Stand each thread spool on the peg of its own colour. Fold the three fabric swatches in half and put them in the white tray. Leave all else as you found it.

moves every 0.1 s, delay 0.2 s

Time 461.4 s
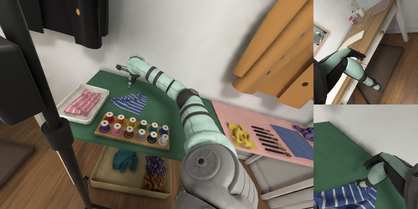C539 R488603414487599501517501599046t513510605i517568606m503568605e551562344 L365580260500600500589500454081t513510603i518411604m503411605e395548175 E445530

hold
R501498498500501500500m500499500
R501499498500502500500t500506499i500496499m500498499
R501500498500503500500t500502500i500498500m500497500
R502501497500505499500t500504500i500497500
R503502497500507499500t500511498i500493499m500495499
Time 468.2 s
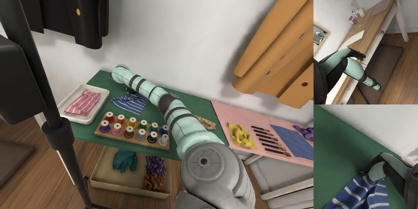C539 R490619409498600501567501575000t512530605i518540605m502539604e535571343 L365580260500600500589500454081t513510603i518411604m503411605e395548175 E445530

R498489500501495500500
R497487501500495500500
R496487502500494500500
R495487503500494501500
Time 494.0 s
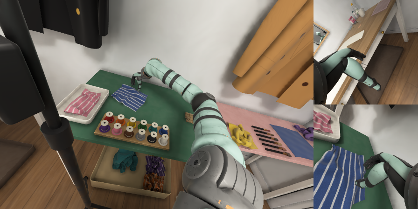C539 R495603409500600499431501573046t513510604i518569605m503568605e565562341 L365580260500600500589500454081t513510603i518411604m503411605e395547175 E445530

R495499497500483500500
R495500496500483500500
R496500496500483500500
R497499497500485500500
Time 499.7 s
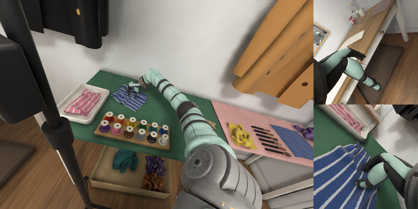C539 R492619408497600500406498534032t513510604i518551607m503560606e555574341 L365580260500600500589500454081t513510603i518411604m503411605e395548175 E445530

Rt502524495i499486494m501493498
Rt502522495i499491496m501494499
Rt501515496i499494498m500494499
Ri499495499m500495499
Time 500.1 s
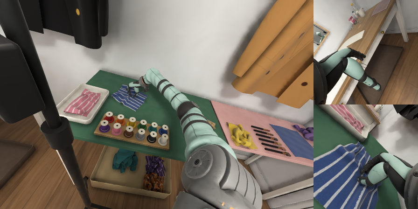C539 R492619408498600500406498533008t513524603i517537601m503552604e555574341 L365580260500600500589500454081t513510603i518411604m503411605e395548175 E445530

R500501499t501512496i500493498m500495499
Rt502514495i500492497m500496499
R500502500t502515495i499491496m500496500
Ri499490495m500497500
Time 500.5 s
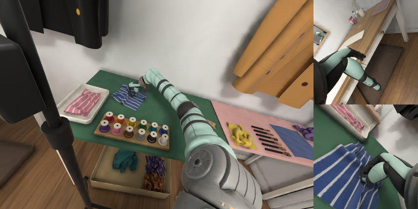C539 R492619408498600500406498533000t513528602i517535602m504546602e555574341 L365580260500600500589500454081t513510603i518411604m503411605e395548175 E445530

Rt502516495m500497500
Rm500497500
Rt502517494
R501502500t502518494m500497500
hold
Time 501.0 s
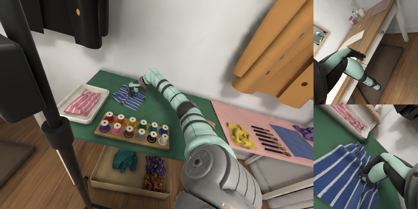C539 R492619408498600500406498534000t512529603i517535603m504541603e555574341 L365580260500600500589500454081t513510603i518411604m503411605e395548175 E445530

Rm500497499
Rt503518493
R501502500
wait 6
R500497500t503514495i499494497m500501500
R500495500t501497501i501514504m500516504
R501492499t502476502i501535504m500528503
R501488498t502471502i501541502m500535502
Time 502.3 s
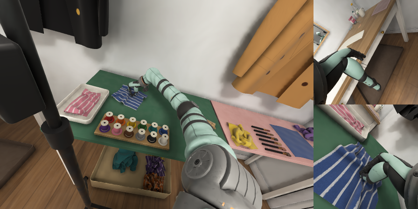C539 R492619408498600500406498533000t511531603i518536603m503541603e555574341 L365580260500600500589500454081t513510603i518411604m503411605e395548175 E445530

R501485498t500473501i499528500
R501484498i499517498m500515499
R500486499
R500488499i500504499
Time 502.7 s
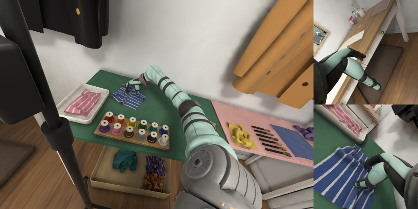C539 R492614408498600500406498533058t513504605i518574606m503575606e556572341 L365580260500600500589500454081t513510603i518411604m503411605e395547175 E445530

R500491499
R501494498
R501496498
hold
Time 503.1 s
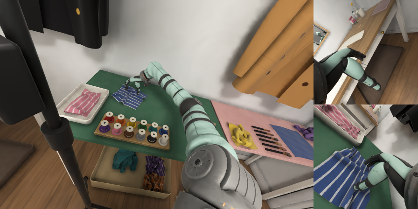C539 R492610408498600500406498533066t512500605i518579605m503579605e556570342 L365580260500600500589500454081t513510603i518411604m503411605e395547175 E445530

hold
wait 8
R499499498t501504500i500495500m500495500
R498499498500499500500t501509500
R498500498t500503500i500495500m500495500
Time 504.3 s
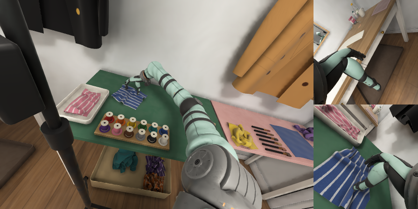C539 R492610408498600500406498533066t512500605i518579605m503579605e557570342 L365580260500600500589500454081t513510603i518411604m503411605e395547175 E445530

R497502498500498500500t500503500i500495500m500495500
R497504498500498499500i500499500m500499500
R496506498500498499500t500505500i500497500m500499500
R496507498500498500500t500500499m500498500
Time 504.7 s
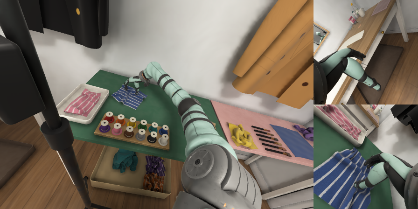C539 R491612408499600499405499531054t513505605i518572605m503572605e554571342 L365580260500600500589500454081t513510603i518411604m503411605e395547175 E445530

R497507498500498500500t500501500m500498500
R498507498500498499500t500510499i500492499m500495499
R499506498t500503500i500498500m500499500
R499503498t500501500i500501500
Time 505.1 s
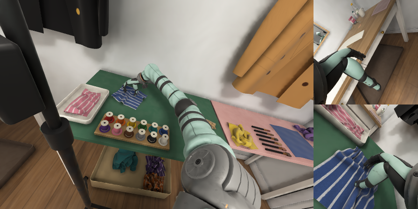C539 R489615407499600499404499528051t513507604i518570605m503571605e552572342 L365580260500600500589500454081t513510603i518411604m503411605e395547175 E445530

R499501498t500496500
R500500498
hold
R500498499
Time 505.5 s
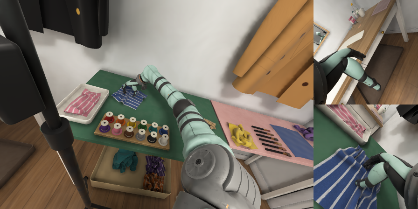C539 R489618407500600499404500528048t513509604i518569605m503570605e551573342 L365580260500600500589500454081t513510603i518411604m503411605e395547175 E445530

hold
R500498498500499500500
R501498498
hold
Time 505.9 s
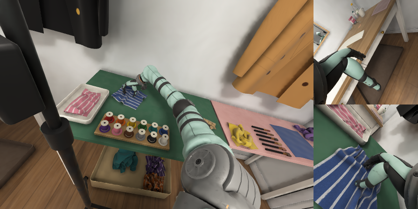C539 R488618407500600499404500527049t513509604i518570605m503570605e550573342 L365580260500600500589500454081t513510603i518411604m503411605e395547175 E445530

hold
R500499498
R500501498
R501502499
R501502499
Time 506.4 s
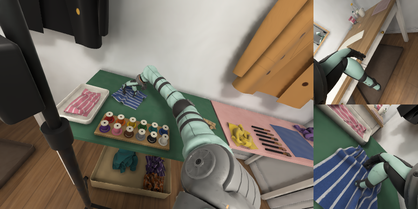C539 R488618407500600499404500527049t513509604i518570605m503570605e550573342 L365580260500600500589500454081t513510603i518411604m503411605e395547175 E445530

R501503498
hold
hold
hold
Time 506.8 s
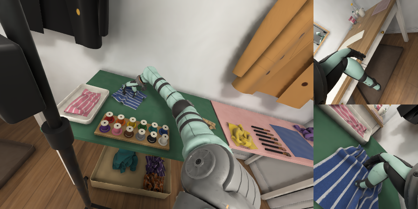C539 R488619408499600499404500527049t512509604i518570605m503570605e550574342 L365580260500600500589500454081t513510603i518411604m503411605e395548175 E445530

hold
R500502499t501506500i500495500m500495500
R499502499
R499502499i500495500
R499502500t500501500i500495500m500495500
R498502500i500495500
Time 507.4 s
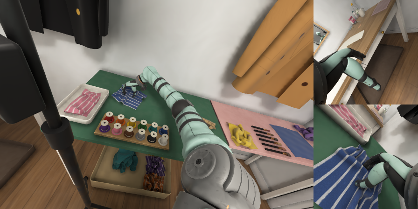C539 R488619408499600499404500527046t512509604i518567605m503568605e549574342 L365580260500600500589500454081t513510603i518411604m503411605e395548175 E445530

Ri500495500m500496500
R499502499i500495500m500496500
R499502499i500495500m500496500
R498502499i500495500m500496500
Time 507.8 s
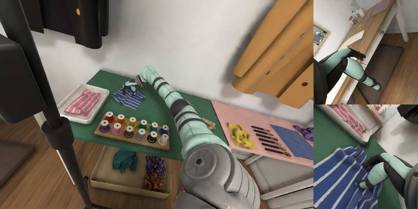C539 R487619408499600499404500527043t512508604i518563605m503564605e548574342 L365580260500600500589500454081t513510603i518411604m503411605e395548175 E445530

R498503499i500495500m500496500
R499503500i500495500m500496500
R499503500t501502500i500495500m500496500
R499503499i500495500m500496500
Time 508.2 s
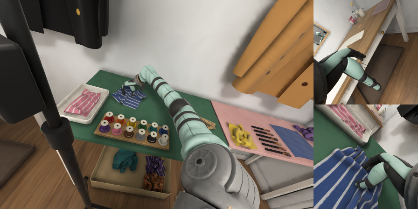C539 R486619408499600499404499527039t512507604i518559605m503560605e546574342 L365580260500600500589500454081t513510603i518411604m503411605e395548175 E445530

R499503499i500495500m500496500
R499503500i500495500m500496500
R499502499t500501500i500495500m500496500
R499502499i500495500m500496500
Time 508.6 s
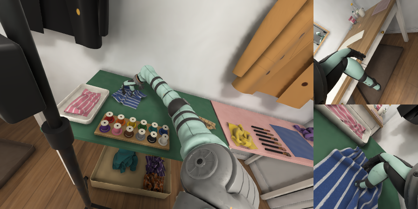C539 R484619409499600499404499527033t513508604i518553605m503554605e545574342 L365580260500600500589500454081t513510603i518411604m503411605e395548175 E445530

R499503500i500495500m500496500
R500503499i500495500m500496500
Ri500495500m500496500
Ri500499500m500496500
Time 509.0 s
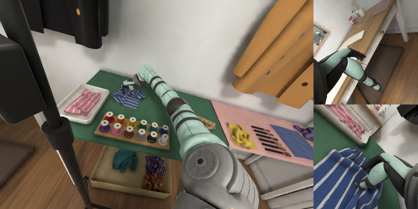C539 R484619409499600499404499527029t513508604i518549606m503550605e544573343 L365580260500600500589500454081t513510603i518411604m503411605e395548175 E445530

Rm500496500
R502503498m500496500
Rm500495500
Rm500495500
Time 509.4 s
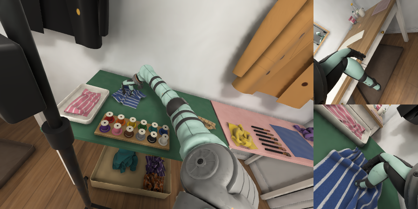C539 R483619409499600499404499527025t513509604i518549606m503545605e543573343 L365580260500600500589500454081t513510603i518411604m503411605e395548175 E445530

Rm500495500
Rt500506500i500498499m501500500
Rt501515499i500492498m500498499
Rt501523496i499487495m501496497
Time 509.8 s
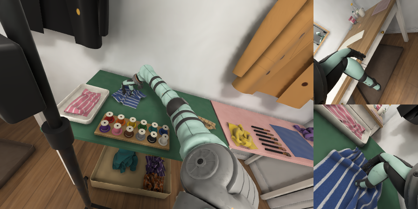C539 R483619409499600499404499527022t513510604i518549606m503541605e544573343 L365580260500600500589500454081t513510603i518411604m503411605e395548175 E445530

R502502499t502528493i499481492m501492496
R502501499t502524492i498480491m501491495
Ri499487495m500492497
R501500498t502518493i499486494m499491496
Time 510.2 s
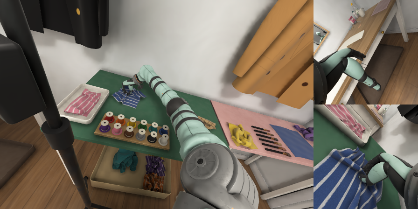C539 R484619409500600499404500527000t514527602i516539603m505538603e544573342 L365580260500600500589500454081t513510603i518411604m503411605e395548175 E445530

Rt501519493i498486493
Rt502521492i498485492
hold
Rt502522491i498484491
Ri498484491
hold
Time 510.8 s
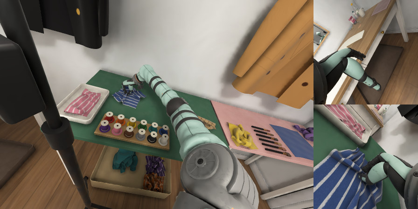C539 R484619409500600499404500527000t514527603i517538604m504535604e543573342 L365580260500600500589500454081t513510603i518411604m503411605e395547175 E445530

R501501498
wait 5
R502497498500500501500t501520493i498487493m500496498
R503496498501500502500t500511497i500499498m500506500
R503496498501499502500t499500500i500513501m499519503
R504495498501499503500t499495501i500518501m499519501
R504496498501499504500t499492502i499518501m498516501
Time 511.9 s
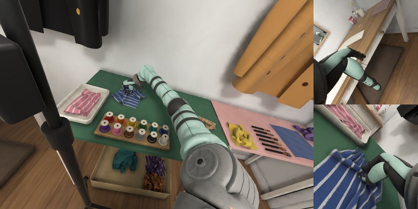C539 R484619409498600500404498527000t514528603i518540604m505538604e546574342 L365580260500600500589500454081t513510603i518411604m503411605e395547175 E445530

R504497498501499504500t499494502i500510501m499508500
R504498497501499504500m500503500
R504498497501499503500i500499500
R503498498501499503500i500499500
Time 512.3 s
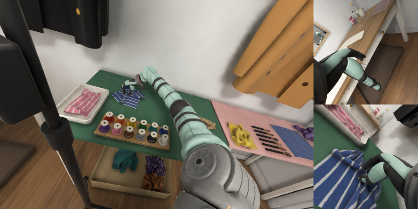C539 R485618408493600501403493525022t513522605i517557605m503556605e549575341 L365580260500600500589500454081t513510603i518411604m503411605e395547175 E445530

R502498498
R502498498500500501500
R501498498
hold
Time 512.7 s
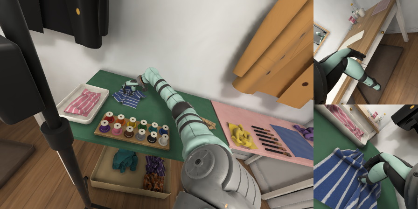C539 R486618408489599502403489524022t512522605i518556605m504557605e551576341 L365580260500600500589500454081t513510603i518411604m503411605e395547175 E445530

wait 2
R500499498
R500500498
R501501499
R500501499
Rt501501500
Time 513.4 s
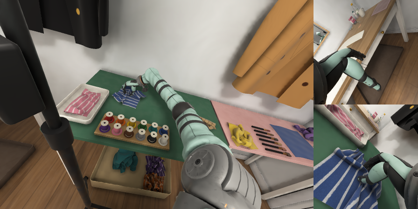C539 R486618408489599502404489524022t512522605i518556605m504557605e551576341 L365580260500600500589500454081t513510603i518411604m503411605e395547175 E445530

Rt501501499
hold
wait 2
Rt501502500
Ri500497500m500497500
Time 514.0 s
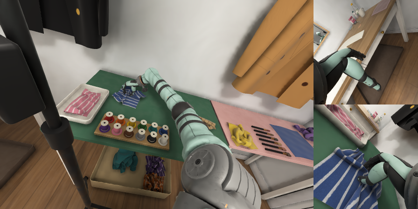C539 R486618408489599502403489524022t512522604i518556605m504557605e550576341 L365580260500600500589500454081t513510603i518411604m503411605e395548175 E445530

R499500499t501504500i500495500m500495500
R498500499i500495500m500495500
R497500499t500503500i500495500m500495500
R496500500t500501500i500495500m500495500
R495500500i500495500m500495500
R495500499i500494500m500495500
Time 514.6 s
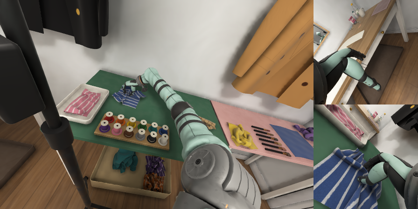C539 R485618409489599502403489524018t512520605i518551606m504551605e548576341 L365580260500600500589500454081t513510603i518411604m503411605e395548175 E445530

R496500499i500494500m500494500
R496500499i500494500m500494500
R497501499i500493498m500494499
Rm500494499
